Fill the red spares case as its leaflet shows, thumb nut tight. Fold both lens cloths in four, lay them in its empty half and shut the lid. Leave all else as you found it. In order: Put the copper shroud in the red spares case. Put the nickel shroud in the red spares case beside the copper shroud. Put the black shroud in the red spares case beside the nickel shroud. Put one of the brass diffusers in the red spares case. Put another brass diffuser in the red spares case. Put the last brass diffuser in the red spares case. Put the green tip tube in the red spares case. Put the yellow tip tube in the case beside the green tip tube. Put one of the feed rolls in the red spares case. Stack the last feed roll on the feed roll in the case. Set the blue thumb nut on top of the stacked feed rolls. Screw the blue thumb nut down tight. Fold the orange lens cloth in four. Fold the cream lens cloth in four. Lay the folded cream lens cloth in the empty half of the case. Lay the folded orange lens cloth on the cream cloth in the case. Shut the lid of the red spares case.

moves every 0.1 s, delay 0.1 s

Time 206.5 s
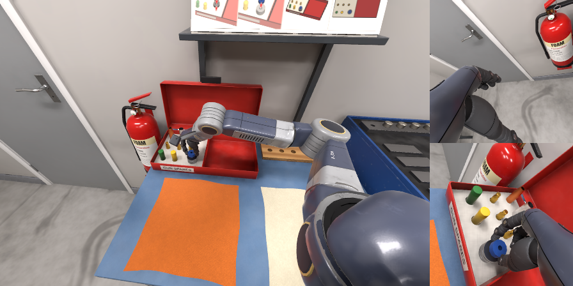C542 R476611352500600500438500578006t502533624i527562625m507545569r490541562l478540556e571571325 L379546297500600500541500409096t515512623i521394624m504394625r487393622l472396602e373558231 E476542

Rt512506498i492493497
Rt512508497i493492497
Rt511509497i495491497
hold
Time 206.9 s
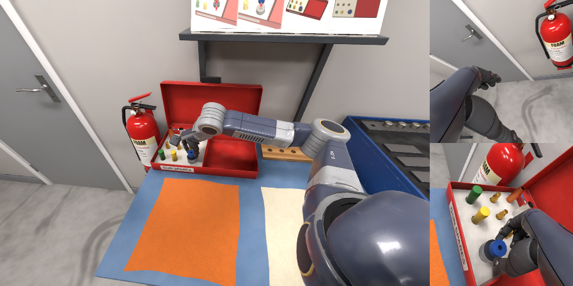C542 R476611352500600500438500578013t510528624i519566625m507545569r490541562l478540556e571571325 L379546297500600500541500409096t515512623i521394624m504394625r487393622l472396602e373558231 E476542

Rt504499500i498501500
Rt502496500i498504500
R500499498t501496500i499504500
Rt494498500i505502500
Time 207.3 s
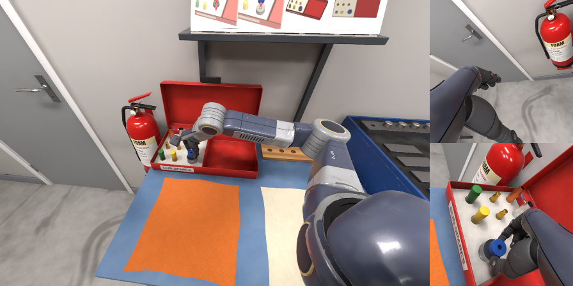C542 R476611352500600500438500578016t515526624i515568625m507545569r490541562l478540556e571571325 L379546297500600500541500409096t515512623i521394624m504394625r487393622l472396602e373558231 E476542

Rt487502500i513498500
Rt483507500i516493500
Rt487509500i512491500
Rt495509499i504491499
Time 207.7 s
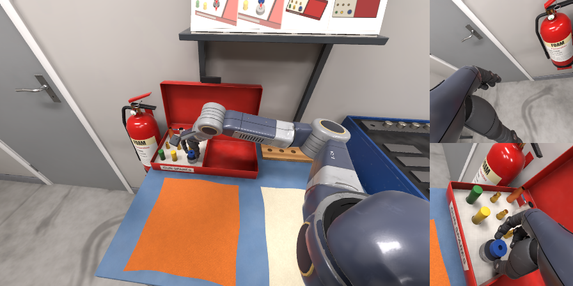C542 R476611352500600500438500578013t500527625i529566625m507545569r490541562l478540556e571571325 L379546297500600500541500409096t515512623i521394624m504394625r487393622l472396602e373558231 E476542

Rt504510499i497491498
Rt508510499i494490497
Rt509505500i494492498
hold
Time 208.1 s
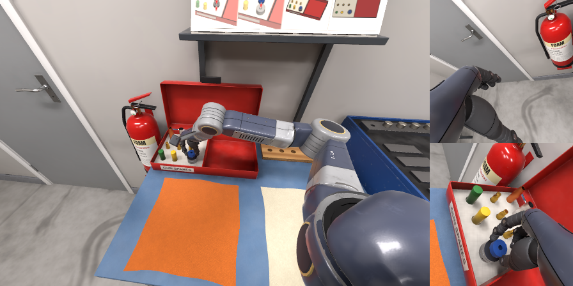C542 R476611352500600500438500578002t499535624i531560625m507545569r490541562l478540556e571571325 L379546297500600500541500409096t515512623i521394624m504394625r487393622l472396602e373558231 E476542

Rt509504500i494493498
Rt510504499i494493497
Rt511505498i492493497
Rt511506498i492493497
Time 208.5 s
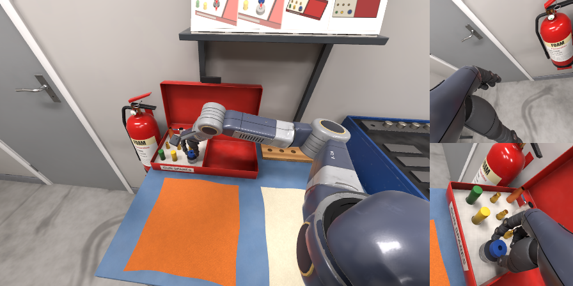C542 R476611352500600500438500578007t503532624i527563626m507545569r490541562l478540556e571571325 L379546297500600500541500409096t515512623i521394624m504394625r487393622l472396602e373558231 E476542

Rt511507498i492492497
Rt510508497i494491497
Rt509509497
Rt504499500i498500500
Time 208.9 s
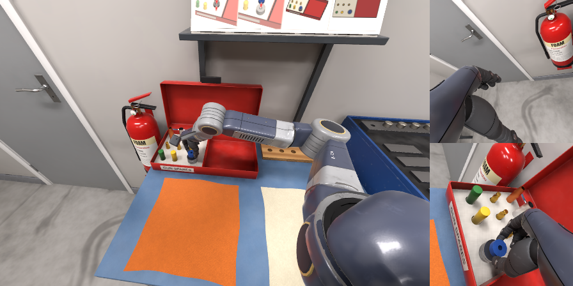C542 R476612352500600500438500578012t512528624i517566625m507545569r490541562l478540556e571571325 L379546297500600500541500409096t515512623i521394624m504394625r487393622l472396602e373558231 E476542

Rt502496500i499503500
Rt501495500i499504500
Rt497496500i503503500
Rt489500500i510500500
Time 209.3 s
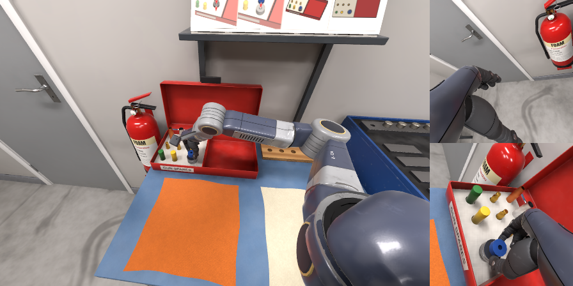C542 R476611352500600500438500578017t516525624i514569625m507545569r490541562l478540556e571571325 L379546297500600500541500409096t515512623i521394624m504394625r487393622l472396602e373558231 E476542

Rt483505500i515495500
Rt484509500i515492500
Rt492509500i508492499
Rt501510499i499491498
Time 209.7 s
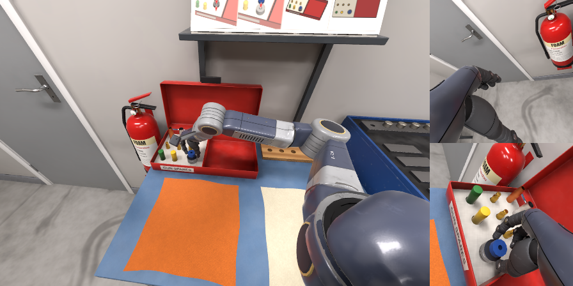C542 R476611352500600500438500578013t499527625i530566626m507545569r490541562l478540556e571571325 L379546297500600500541500409096t515512623i521394624m504394625r487393622l472396602e373558231 E476542

Rt507511499i494490498
Rt508509499i494490498
Rt508504500i495493498
Rt509504500i495494498
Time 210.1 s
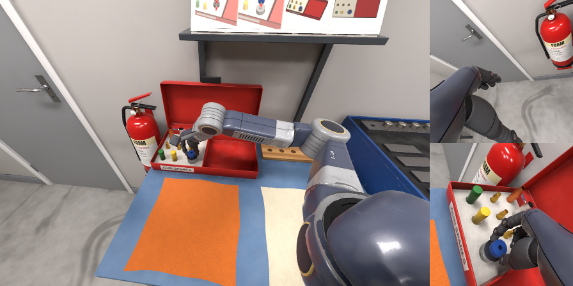C542 R476611352500600500438500578001t500536624i530560625m507545569r490541562l478540556e571571325 L379546297500600500541500409096t515512623i521394624m504394625r487393622l472396602e373558231 E476542

Rt510503499i494495497
Rt510504498i493494497
Rt512505498i493494497
Rt512506498i493493497
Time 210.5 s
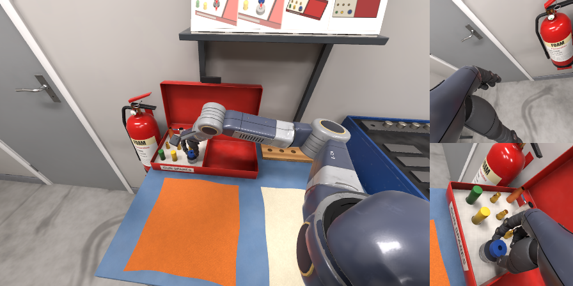C542 R476611352500600500438500578008t504531624i524563625m507545569r490541562l478540556e571571325 L379546297500600500541500409096t515512623i521394624m504394625r487393622l472396602e373558231 E476542

Rt511507498i493492498
Rt510509498
hold
Rt503498500i498502500
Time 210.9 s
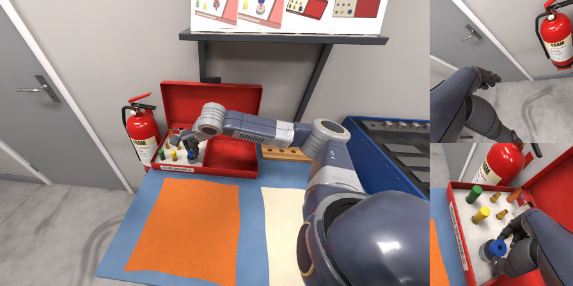C542 R476611352500600500438500578013t513528625i516566626m507545569r490541562l478540556e571571325 L379546297500600500541500409096t515512623i521394624m504394625r487393622l472396602e373558231 E476542

Rt502495500i499505500
Rt499495499i500504499
Rt493498500i507502500
Rt485503500i513497500
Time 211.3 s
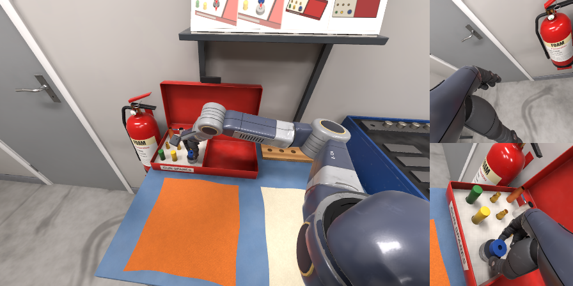C542 R476611352500600500438500578018t516524624i515570625m507545569r490541562l478540556e571571325 L379546297500600500541500409096t515512623i521394624m504394625r487393622l472396602e373558231 E476542

Rt483507500i516493500
Rt488509500i511491500
Rt497509500i503491499
Rt505511499i496490498
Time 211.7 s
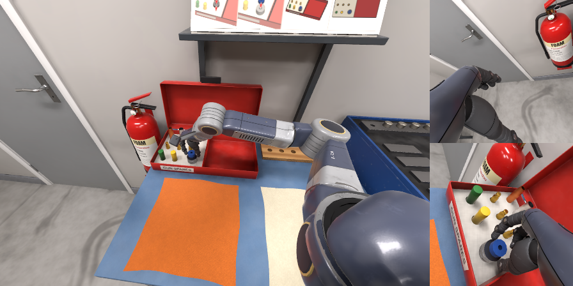C542 R476611352500600500438500578009t497530625i532563626m507545569r490541562l478540556e571571325 L379546297500600500541500409096t515512623i521394624m504394625r487393622l472396602e373558231 E476542

Rt509511499i494490497
Rt509505500i495492498
Ri495493498
Rt509504499i494494497
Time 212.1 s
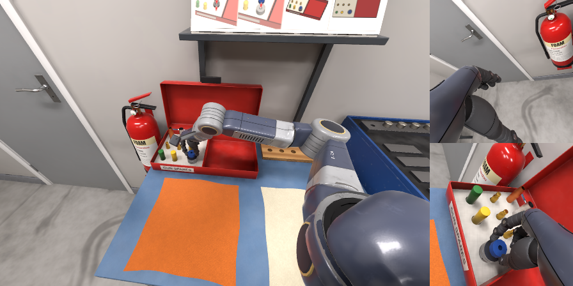C542 R476611352500600500438500578003t500535625i530560625m507545569r490541562l478540556e571571325 L379546297500600500541500409096t515512623i521394624m504394625r487393622l472396602e373558231 E476542

Rt510504498i493494497
Rt512505498i492494497
Rt512506498i492493497
Rt512507498i492492497
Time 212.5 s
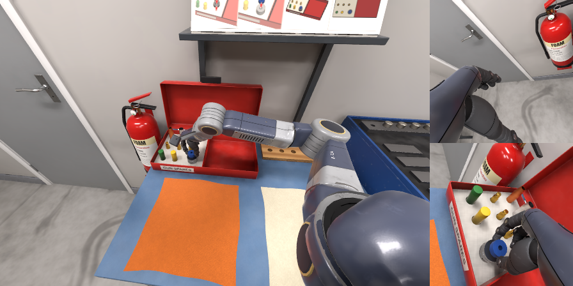C542 R476612352500600500438500578010t505530624i523565625m507545569r490541562l478540556e571572325 L379546297500600500541500409096t515512623i521394624m504394625r487393622l472396602e373558231 E476542

Rt511509497
Rt509510497
Rt504499500i498501500
Rt503496500i499504500
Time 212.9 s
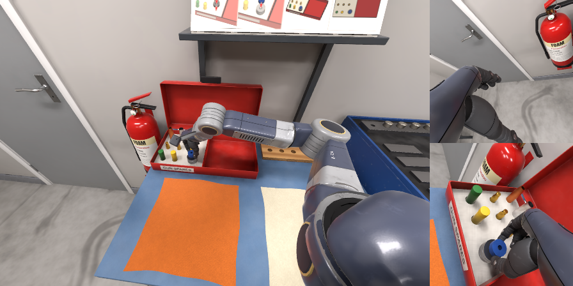C542 R476612352500600500438500578013t514527624i515567625m507545569r490541562l478540556e571571325 L379546297500600500541500409096t515512623i521394624m504394625r487393622l472396602e373558231 E476542

Rt501496500i499504500
Rt496497500i504502500
Rt488501500i511498500
Rt483506500i515494500
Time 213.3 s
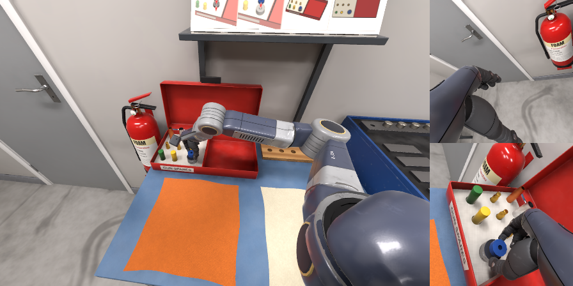C542 R476611352500600500438500578019t515523624i516571625m507545569r490541562l478540556e571571325 L379546297500600500541500409096t515512623i521394624m504394625r487393622l472396602e373558231 E476542

Rt485509500i514492500
Rt493509500i506492500
Rt503510499i499491498
Rt509511499i494489497
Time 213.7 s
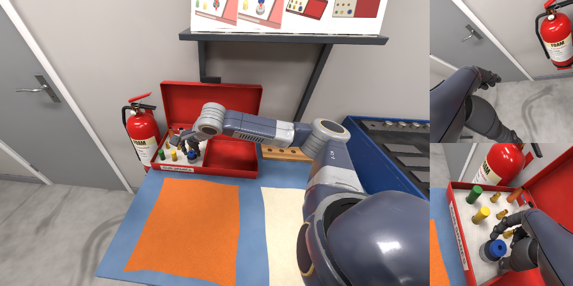C542 R476611352500600500438500578008t496530625i532563626m507545569r490541562l478540556e571571325 L379546297500600500541500409096t515512623i521394624m504394625r487393622l472396602e373558231 E476542

Rt510506500i494492498
hold
Rt509504500i494493498
R501500499t509505499i493493497
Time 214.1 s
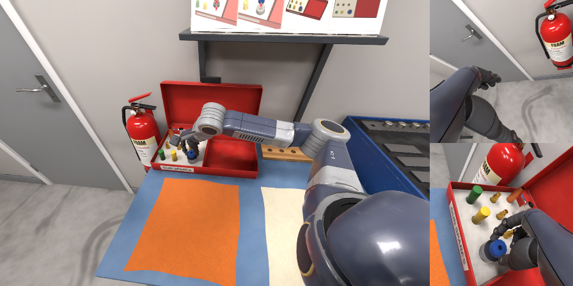C542 R476611352500600500438500578004t501534625i529561626m507545569r490541562l478540556e571571325 L379546297500600500541500409096t515512623i521394624m504394625r487393622l472396602e373558231 E476542

Rt510505498i492493497
Rt511506498i492493497
Rt511507497i493492497
Rt511508497i494491497
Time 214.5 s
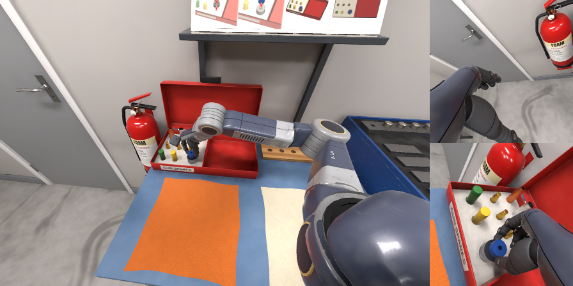C542 R476612352500600500438500578010t506530625i522565626m507545569r490541562l478540556e571572325 L379546297500600500541500409096t515512623i521394624m504394625r487393622l472396602e373558231 E476542

Rt509509497
Rt504499500i497500500
Rt502497500i499503500
Rt501495500i499504500
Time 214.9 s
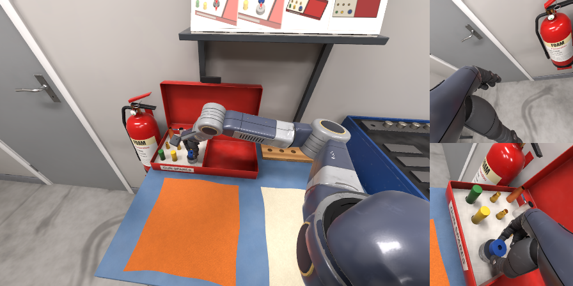C542 R476612352500600500438500578013t515528624i515567626m507545569r490541562l478540556e571572325 L379546297500600500541500409096t515512623i521394624m504394625r487393622l472396602e373558231 E476542

Rt498496500i501503500
Rt491499500i508500500
Rt484504500i514496500
Rt484508500i516492500
